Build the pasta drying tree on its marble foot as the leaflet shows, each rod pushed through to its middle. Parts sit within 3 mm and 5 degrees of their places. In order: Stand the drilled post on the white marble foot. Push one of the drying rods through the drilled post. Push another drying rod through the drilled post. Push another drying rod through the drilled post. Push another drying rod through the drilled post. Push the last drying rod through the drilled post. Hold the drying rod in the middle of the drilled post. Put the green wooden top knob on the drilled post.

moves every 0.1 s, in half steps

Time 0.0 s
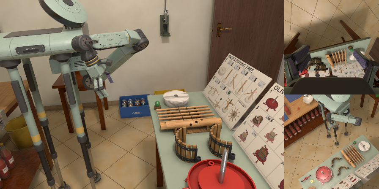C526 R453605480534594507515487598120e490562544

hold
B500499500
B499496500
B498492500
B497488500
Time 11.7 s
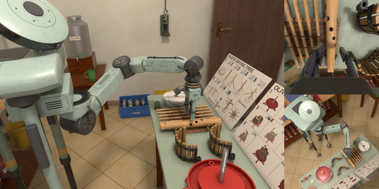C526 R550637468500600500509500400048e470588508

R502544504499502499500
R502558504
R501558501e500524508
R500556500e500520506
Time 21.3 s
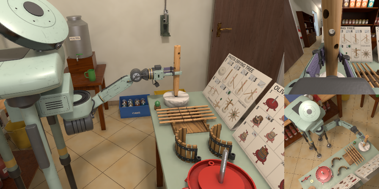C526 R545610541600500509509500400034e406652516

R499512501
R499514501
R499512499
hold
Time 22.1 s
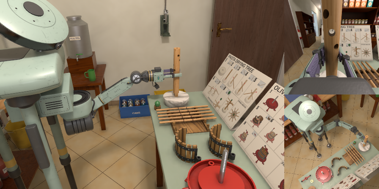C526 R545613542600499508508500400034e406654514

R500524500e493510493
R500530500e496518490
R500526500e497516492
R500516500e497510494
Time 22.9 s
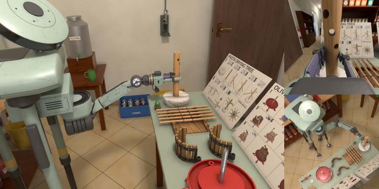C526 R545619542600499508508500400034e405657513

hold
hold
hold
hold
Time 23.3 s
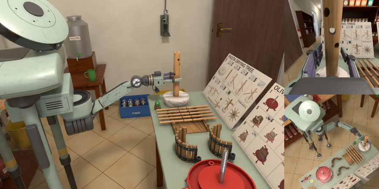C526 R545620542600499508508500400056e405658512

hold
hold
hold
R494496500499500507500
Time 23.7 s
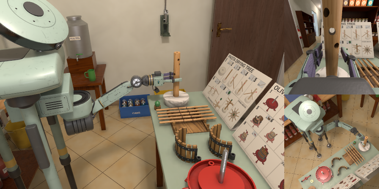C526 R545620542600499508508500400056e405658512

R487492499499500513500
R484490499500500517500
R484492499499500518500
R484492499498500520500
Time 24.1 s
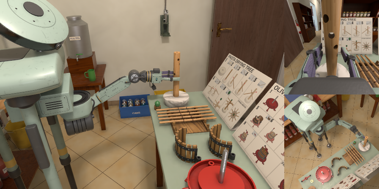C526 R542618541599510508508501400056e402651515

R483492498498500520500e483446515
R483492498498500520500
R484492499499500518500
R484492499499502518500
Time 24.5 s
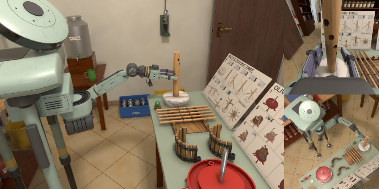C526 R538616541596525508508500400056e399640518

R484492499498502520500
R484492499498500520500
R484490499499500521462
R483490498499500521500
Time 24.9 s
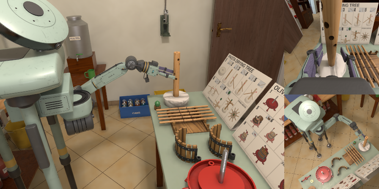C526 R534614541592540507508500400052e399631520

R480494492499500521500
R475510474498500528500e492442503
R473526453498500534500e489432503
R479546433498500534500
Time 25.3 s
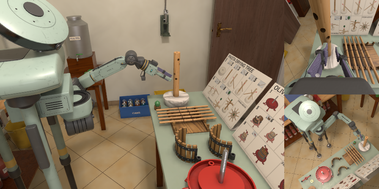C526 R529617534581558507508501400019e397619520

R485562417497500533500
R489572410497500533500e511460503
R494572414497500533500e523456505
R500570428498502526500
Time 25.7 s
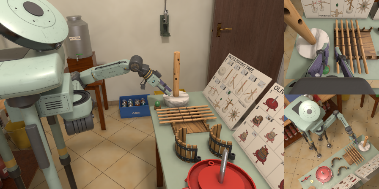C526 R527632516566575506508500400018e399610521

R506564448498502517500
R513552471499500510500
R515536490
R511520500
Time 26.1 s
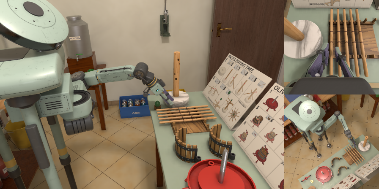C526 R530642510562579505508500400018e404611522

hold
hold
hold
R506512500
R513526501e509506503
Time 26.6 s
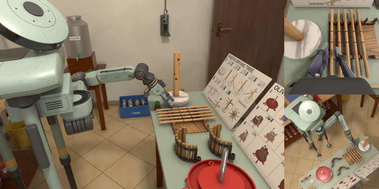C526 R530642511562579505508500400018e405612522

R517532502e513510504
R517532502e513514504
R516530501e514512502
R514528502
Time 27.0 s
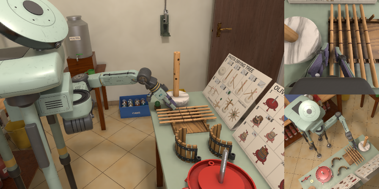C526 R534650511562579505508500400018e408614523

R510516501
hold
hold
R500500500499500501482
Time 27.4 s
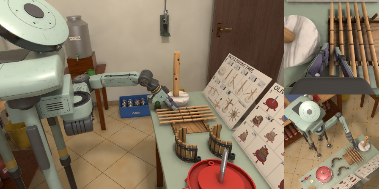C526 R535652511562579505508500400018e409615523

hold
R500500500
hold
hold
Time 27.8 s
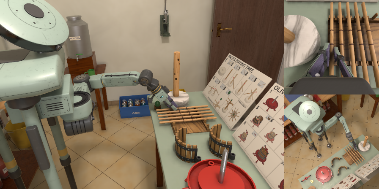C526 R535652511561579504508500400011e409615523

hold
hold
hold
R490482499
R480464498
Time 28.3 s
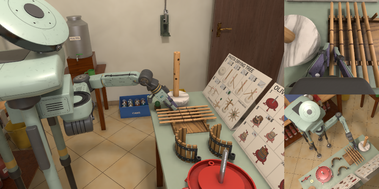C526 R534651511561579504508500400011e409615523

R477454489496492499500
R481456482491484497500
R485460472490474496500e490472496
R489466468489468495500e496464496
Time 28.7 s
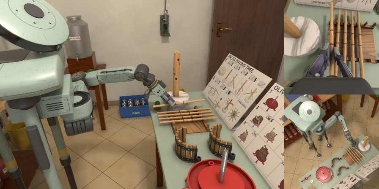C526 R530642507562578508519495402011e405610522

R492470462487466493500
R493470461486466492500
R492472459486466492500
R492472459487466490500
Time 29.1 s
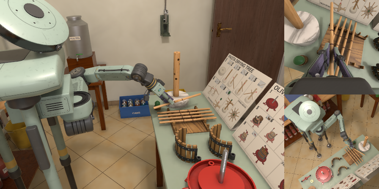C526 R528635499563576516542484411011e407604522

R493472458487464490500e523464497
R495472456487464490500e528458496
R493472455487464493500e537456496
R495470456486464492500e537458496
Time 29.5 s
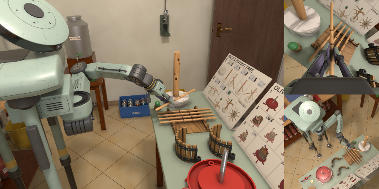C526 R527629490562574526562473426011e412596521

R495472456487464490500
R495472456488464489500
R495472459490466490500
R495474462490466490500e558470491
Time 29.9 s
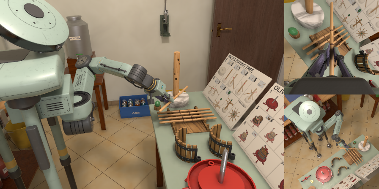C526 R525623481560572536576463447011e422587519

R496474463488464489500e566484494
R498476468488464489500
R499478475491466489500
R500480486494470489500
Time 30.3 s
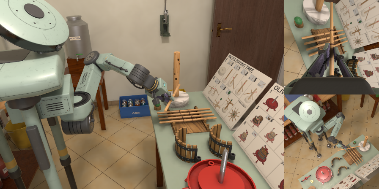C526 R525618474555570545583453471011e434581517

R503488506496480493500
R508494524498490496500
R508500535
R508500535
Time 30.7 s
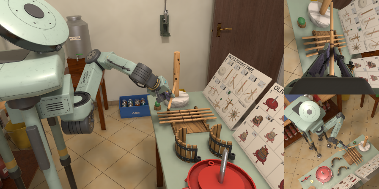C526 R526617478553569549584449480011e435580516

R505500524
R503500514
hold
hold
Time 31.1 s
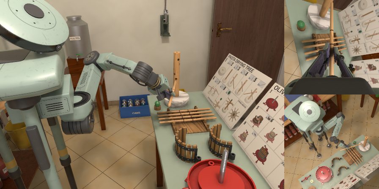C526 R527617482553569549584449480011e433582517

hold
R502498516e492496503
R506498531
R507500537
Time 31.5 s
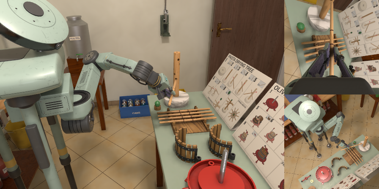C526 R527616485553569549584449480011e431582518

R506502531
R505500527
R505498524
R505498527
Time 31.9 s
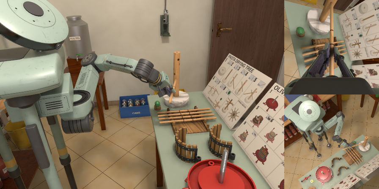C526 R529616491553569549584449480011e428585519

R506500528
R505500518
R502500507
hold
hold
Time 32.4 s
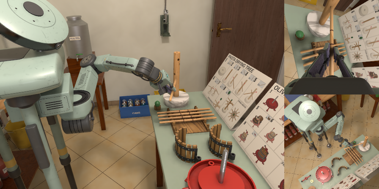C526 R530616495553569549584449480011e426587520

R506500522e490498499
R512500545
R514500563
R516500570501500501500
